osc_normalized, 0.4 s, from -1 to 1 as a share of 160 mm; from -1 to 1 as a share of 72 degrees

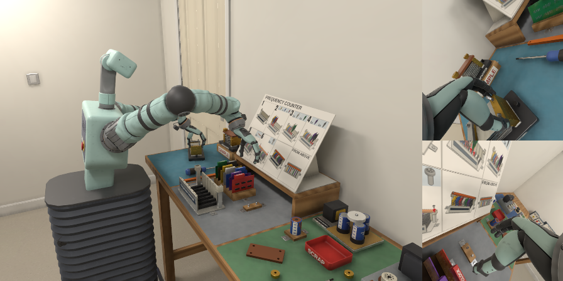R 505 -400 188, 0 0 -100, 26 -97 0, 66, tips 13 0 105, 18 78 105, 3 78 105. L 483 101 75, 1 2 -100, -95 32 0, 51, tips 13 -6 104, 18 -69 105, 4 -70 105. Base. Camera -73 -1383 658, 37 87 -33, 91 -40 -2

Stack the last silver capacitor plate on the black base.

[-0.209, -0.548, -0.186, 0.003, 0.000, -0.242, -0.64, 0.000, 0.000, 0.000, 0.000, 0.000, 0.000, 0.000, 0.000, 0.000, 0.001, 0.005, 0.120, 0.000, 0.000, 0.000, -0.39, -0.003, 0.083, 0.003, 0.002, -0.057, 0.003, -0.002, -0.043, 0.004, 0.000, 0.000, 0.000]
